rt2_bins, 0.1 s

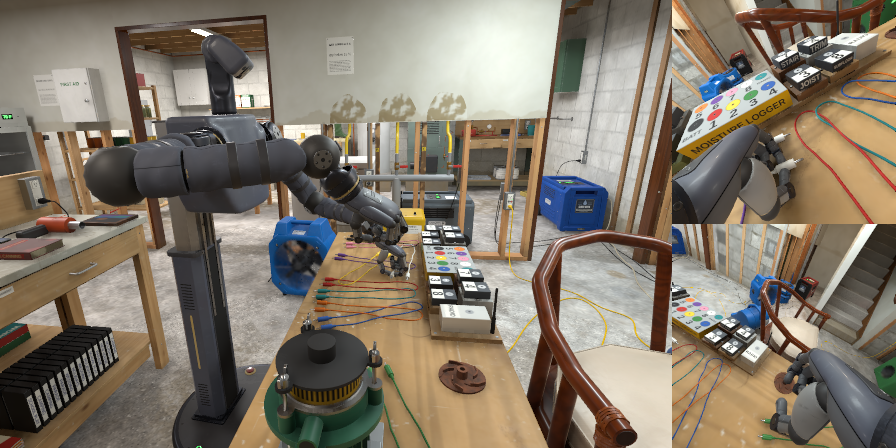R 540 -330 274, -5 27 -96, 98 18 0, 11, tips 17 28 106, 18 66 108, 6 44 74, -10 40 66, -21 39 60. L 532 110 -5, -1 -27 -96, -100 3 0, 0, tips 18 -35 105, 19 -56 107, 6 -44 68, -10 -40 61, -21 -40 54. Base. Camera 625 -1016 532, -23 93 -30, 97 23 -3

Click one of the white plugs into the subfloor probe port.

0 128 128 128 128 128 128 223 128 128 128 128 128 128 128 128 128 128 128 128 128 128 128 128 128 131 128 128 128 255 128 128 128 128 128 128 128 128 127 128 127 127 128 127 127 128 128 128
